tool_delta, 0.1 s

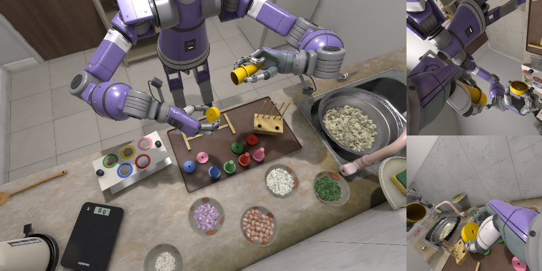R 14 564 343, 73 46 51, 54 8 -84, 42, tips 15 18 124, 24 76 126, 6 75 125, -10 43 56. L 103 456 411, -89 1 -46, 44 -23 -87, 33, tips 14 -22 124, 23 -70 125, 5 -70 125, -10 -43 56. Base. Camera 855, -2 90 44, 100 2 0

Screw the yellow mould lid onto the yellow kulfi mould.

R542489470497528502485t503531491i498483497m500484495r500500500 L500501505500499482485t502471491i498516496m500517493r500500500 B500500500
